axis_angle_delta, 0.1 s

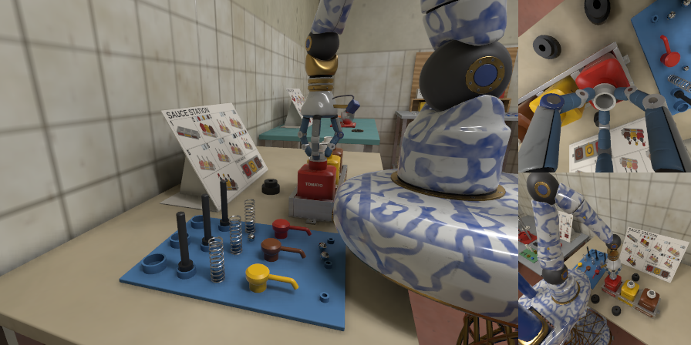R 298 -170 159, 0 1 -100, 85 53 0, 32, tips 0 -25 146, 21 12 146, -20 11 146. Base. Camera 186 525 314, 35 -89 -29, -93 -36 -2

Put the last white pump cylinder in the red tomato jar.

position: 0.0 0.0 1.0; gripper: 4.4; thumb: 0.0 -0.5 0.0; index: 0.5 0.3 0.0; middle: -0.6 0.4 0.0
